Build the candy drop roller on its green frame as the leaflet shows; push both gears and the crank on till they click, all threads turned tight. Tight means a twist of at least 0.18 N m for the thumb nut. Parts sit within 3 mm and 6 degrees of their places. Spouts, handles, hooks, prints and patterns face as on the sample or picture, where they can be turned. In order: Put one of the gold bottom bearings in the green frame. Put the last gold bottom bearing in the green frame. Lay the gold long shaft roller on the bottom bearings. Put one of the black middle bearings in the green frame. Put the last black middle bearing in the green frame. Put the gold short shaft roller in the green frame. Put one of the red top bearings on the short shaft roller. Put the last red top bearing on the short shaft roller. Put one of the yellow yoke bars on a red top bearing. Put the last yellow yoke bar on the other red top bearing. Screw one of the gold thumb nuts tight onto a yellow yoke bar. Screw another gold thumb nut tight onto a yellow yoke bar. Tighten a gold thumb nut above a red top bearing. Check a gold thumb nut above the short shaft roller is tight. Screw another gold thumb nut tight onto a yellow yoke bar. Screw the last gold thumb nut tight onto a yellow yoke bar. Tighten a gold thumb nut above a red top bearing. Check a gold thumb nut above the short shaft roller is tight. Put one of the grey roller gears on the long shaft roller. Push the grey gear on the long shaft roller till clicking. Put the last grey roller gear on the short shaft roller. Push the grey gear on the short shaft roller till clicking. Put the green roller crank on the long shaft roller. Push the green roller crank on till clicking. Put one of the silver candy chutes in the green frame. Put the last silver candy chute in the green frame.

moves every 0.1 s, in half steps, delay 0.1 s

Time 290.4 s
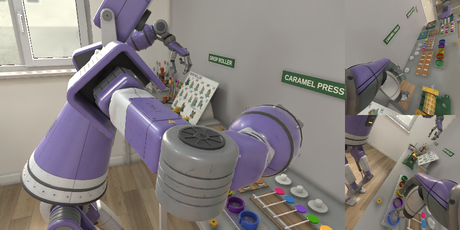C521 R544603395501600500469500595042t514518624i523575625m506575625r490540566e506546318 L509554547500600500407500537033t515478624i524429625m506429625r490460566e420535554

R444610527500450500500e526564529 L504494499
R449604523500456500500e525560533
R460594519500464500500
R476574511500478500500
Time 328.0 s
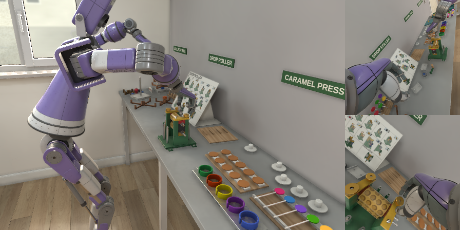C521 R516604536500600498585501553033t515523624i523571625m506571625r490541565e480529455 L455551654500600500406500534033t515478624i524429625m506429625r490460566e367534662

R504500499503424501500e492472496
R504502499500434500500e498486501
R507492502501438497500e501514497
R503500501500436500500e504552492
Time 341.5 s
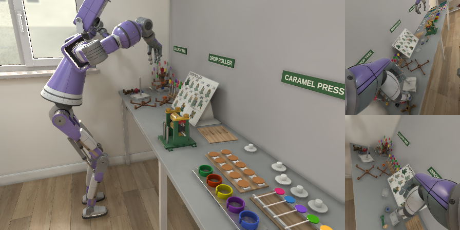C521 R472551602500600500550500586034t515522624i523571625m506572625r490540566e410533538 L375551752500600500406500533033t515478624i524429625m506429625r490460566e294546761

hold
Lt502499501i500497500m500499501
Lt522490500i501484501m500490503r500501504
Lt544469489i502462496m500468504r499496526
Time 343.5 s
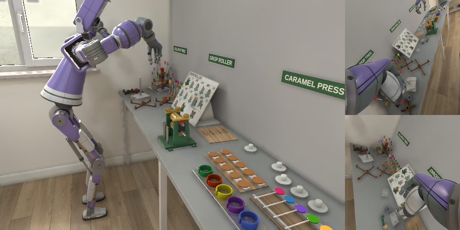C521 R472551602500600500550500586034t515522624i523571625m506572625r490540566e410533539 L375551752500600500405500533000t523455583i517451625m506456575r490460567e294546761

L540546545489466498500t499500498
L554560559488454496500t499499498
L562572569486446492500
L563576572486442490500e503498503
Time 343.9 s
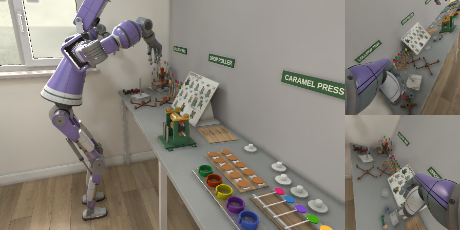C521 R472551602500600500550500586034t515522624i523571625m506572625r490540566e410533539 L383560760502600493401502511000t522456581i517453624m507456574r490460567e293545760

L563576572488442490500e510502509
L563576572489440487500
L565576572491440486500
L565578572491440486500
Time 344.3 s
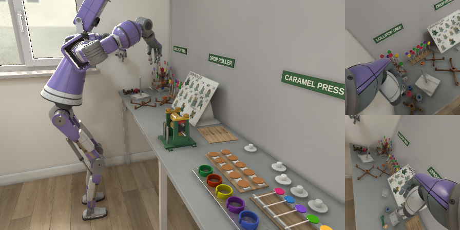C521 R472551602500600500550500586034t515522624i523571625m506572625r490540566e410533539 L396575775512598486405508470000t521456580i517453624m507456574r490460567e295544762

L565576570492442484500
L565576570494442483500
L565576570496440482500
L564576568497440482500
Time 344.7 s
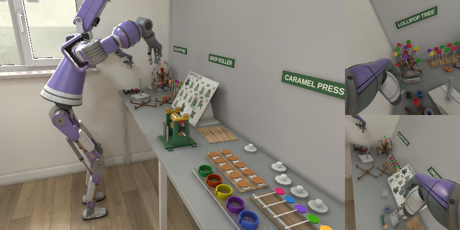C521 R472551602500600500550500586034t515522624i523571625m506572625r490540566e410533539 L410591789527595487426512434000t521456580i517453624m507456574r490460567e304542767

L564578568499440481500
L566576567502442482500
L568574567504442482500
L568576567504440482500
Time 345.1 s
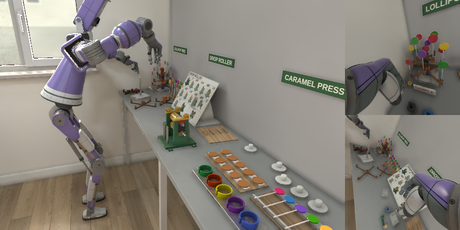C521 R472551602500600500550500586034t515522624i523571625m506572625r490540566e410533539 L423607803541591499460517410000t521456580i517453624m507456574r490460567e323542774

L568576567506440483500e646530501
L564574562507444485500e644540486
L554568548508454486500
L535560532505468492500
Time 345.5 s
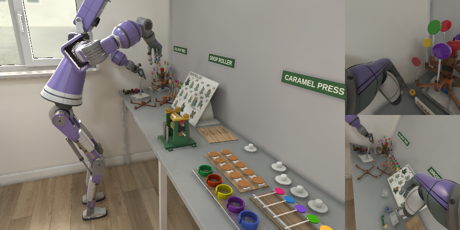C521 R472551602500600500550500586034t515522624i523571625m506572625r490540566e410533539 L437622817547586520500522403000t521456580i517453624m507456574r490460567e351548774

L519550516505482496500
L507536506
hold
L500504500
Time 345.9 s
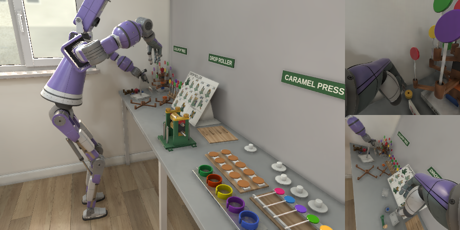C521 R472551602500600500550500586034t515522624i523571625m506572625r490540566e410533539 L441633822547583529515525404000t521456580i517453624m507456574r490460567e363556770

hold
hold
L506512504
L512524508499498498500
L516532509
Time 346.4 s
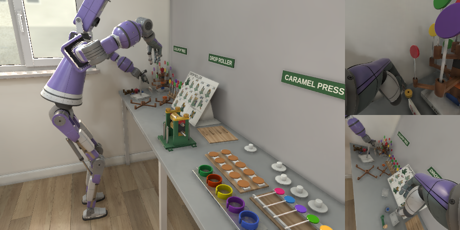C521 R472551602500600500550500586034t515522624i523571625m506572625r490540566e410533539 L442634822547583529515525404000t521456580i517453624m507456574r490460567e364557769

L517532511
L512530508
L509524507
L506512504
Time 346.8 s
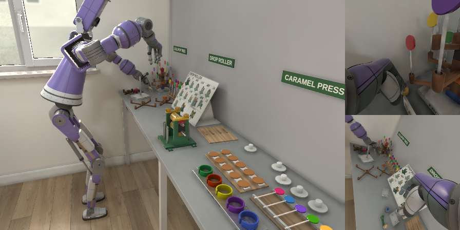C521 R472551602500600500550500586034t515522624i523571625m506572625r490540566e410533539 L445640824547583529516524404000t521456580i517453624m507456574r490460567e370563765

hold
hold
L500500500
L500502500
L503506501
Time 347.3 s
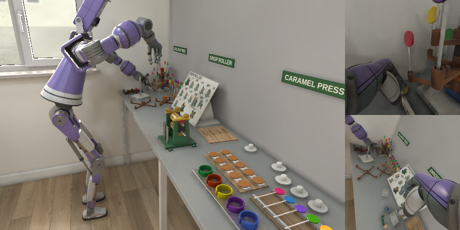C521 R472551602500600500550500586034t515522624i523571625m506572625r490540566e410533539 L446642825547583529516525404000t521456580i517453624m507456574r490460567e371564764

L503508503
L503510503
L502512499
hold
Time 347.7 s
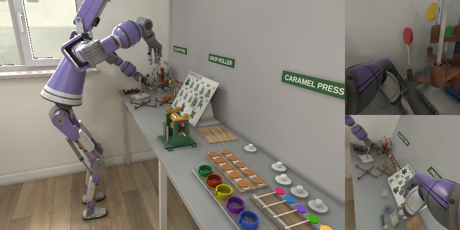C521 R472551602500600500550500586034t515522624i523571625m506572625r490540566e410533539 L446643825547583529516525404000t521456580i517453624m507456574r490460567e373566763

L500500500
L500500500
hold
hold
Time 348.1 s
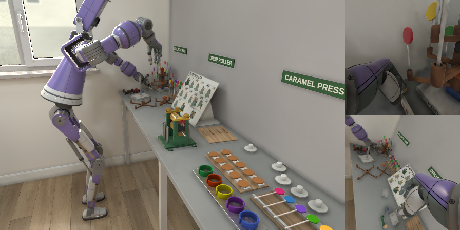C521 R472551602500600500550500586034t515522624i523571625m506572625r490540566e410533539 L446643825547583529516524404000t521455580i517453624m507456574r490460567e373566763

hold
hold
hold
L500502500
L500504500
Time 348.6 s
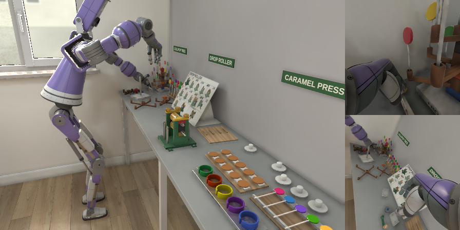C521 R472551602500600500550500586034t515522624i523571625m506572625r490540566e410533539 L446643825547583529516525404000t521455580i517453624m507456574r490460567e373566763

Lt500501501
L500506500i500498501
hold
L499506496
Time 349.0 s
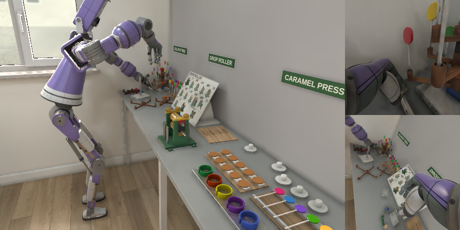C521 R472551602500600500550500586034t515522624i523571625m506572625r490540566e410533539 L446643826547583530516525404000t521456580i518453624m507456574r490460567e373566763

L493506492
L487506488t499501501
L482506485i499500500
L481506484
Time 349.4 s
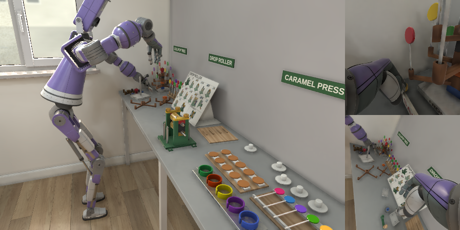C521 R472551602500600500550500586034t515522624i523571625m506572625r490540566e410533539 L444644824547583529516524404000t522455580i517451625m507456574r490460567e371566764

L482502485501502502500i500501500
L480504486i500502499
L481504488t500499499
L480506486i500502499
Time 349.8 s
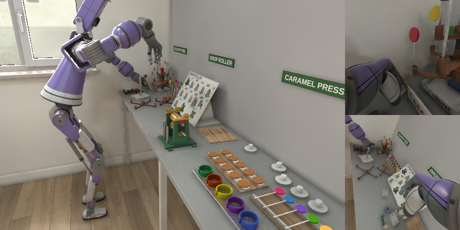C521 R472551602500600500550500586034t515522624i523571625m506572625r490540566e410533539 L441644821547583529515525404000t521457581i517451625m507456574r490460567e367564766

L480506486i500502499
L480506486i500502500
L481506488
L483506489
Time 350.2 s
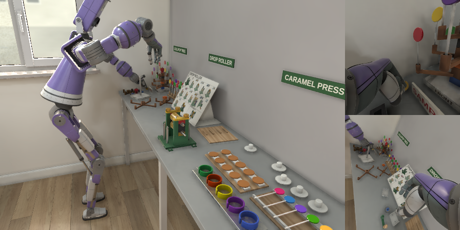C521 R472551602500600500550500586034t515522624i523571625m506572625r490540566e410533539 L438644819547583529515525404000t521456580i517453624m507456574r490460567e363563768

L484506491
L489504493i500498501
hold
Li500498501
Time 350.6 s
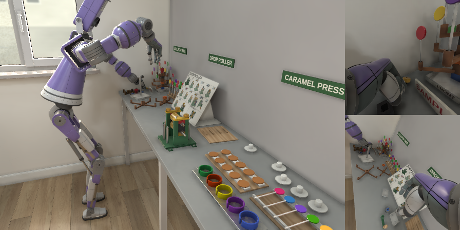C521 R472551602500600500550500586034t515522624i523571625m506572625r490540566e410533539 L435644817547583529515525404000t521456580i518453624m507456574r490460567e361563769

hold
hold
L500484500
L501466497
L504452492
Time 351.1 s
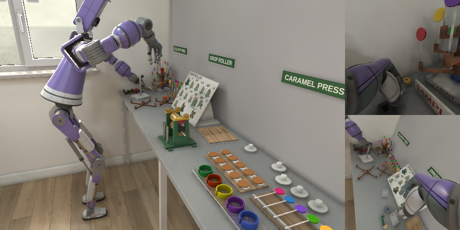C521 R472551602500600500550500586034t515522624i523571625m506572625r490540566e410533539 L435642817547583529515525404000t521456580i518453624m507456574r490460567e360562769

L508448482
L512446470
L515448460
L514460463e500478504
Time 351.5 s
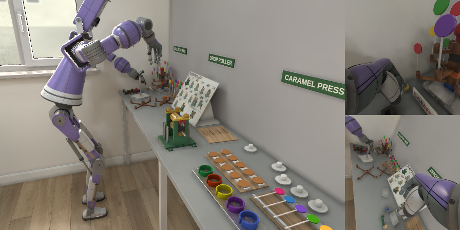C521 R472551602500600500550500586034t515522624i523571625m506572625r490540566e410533539 L436632812547583529515525404000t521456580i518453624m507456574r490460567e356557772

L512472474
L506486487
L502498495
hold
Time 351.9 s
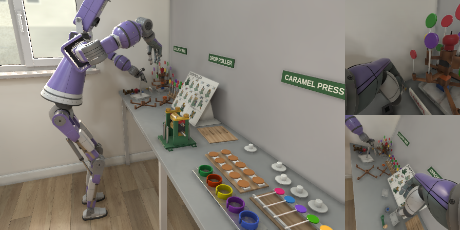C521 R472551602500600500550500586034t515522624i523571625m506572625r490540566e410533539 L438627808547583529515525404000t521456580i518453624m507456574r490460567e356554772

hold
L494508517
L488516537
L482524554
L479528559
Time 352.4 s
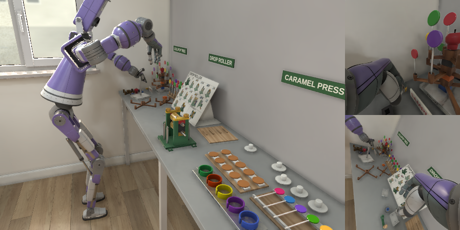C521 R472551602500600500550500586034t515522624i523571625m506572625r490540566e410533539 L437628811547583529515525404000t521456580i518453624m507456574r490460567e356554772

L481524552
L486518542
L494508524
L498504507
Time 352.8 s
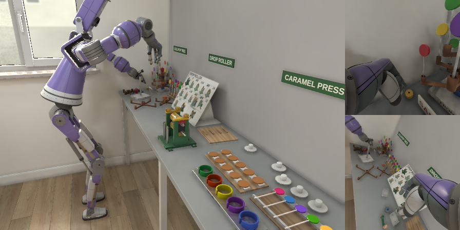C521 R472551602500600500550500586034t515522624i523571625m506572625r490540566e410533539 L434633822547583529515525404000t521456580i518453624m507456574r490460567e355557772

hold
hold
L505512502
L511524507e525510493
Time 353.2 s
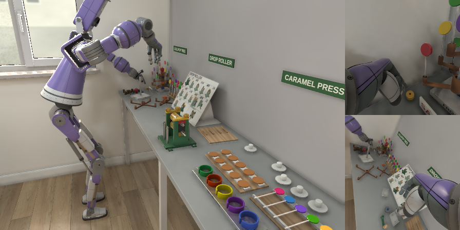C521 R472551602500600500550500586034t515522624i523571625m506572625r490540566e410533539 L434634823547583529515525404000t521456580i518453624m507456574r490460567e355557772

L514530508
L516528509
L512526508
L511524507
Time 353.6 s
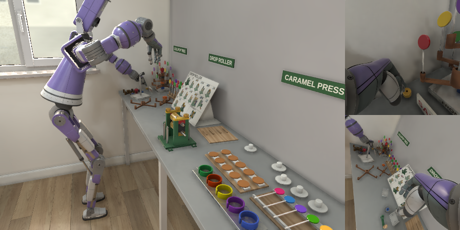C521 R472551602500600500550500586034t515522624i523571625m506572625r490540566e410533539 L436640824547583529515525404000t521456580i518453624m507456574r490460567e360560770

hold
hold
L498500501
hold
hold
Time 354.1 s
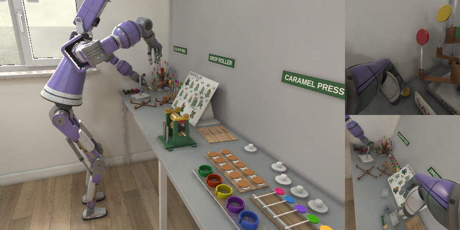C521 R472551602500600500550500586034t515522624i523571625m506572625r490540566e410533539 L437642825547583529515525404000t521456580i518453624m507456574r490460567e363563768

hold
L503502501
L503506503
L503510503
L503514501
L502512499
